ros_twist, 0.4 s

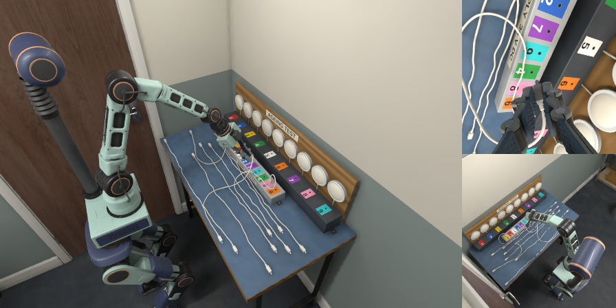R 592 -46 179, 50 -21 -84, 75 60 30, 11. Base. Camera 117 -855 1024, 32 67 -66, 89 -46 -4

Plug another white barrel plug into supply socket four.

twist: {linear: {x: 0.110, y: -0.076, z: -0.134}, angular: {x: -0.60, y: 0.19, z: 0.13}}
gripper: {position: 0.000}
cmd_vel: {linear: {x: 0.000, y: 0.000}, angular: {z: 0.000}}
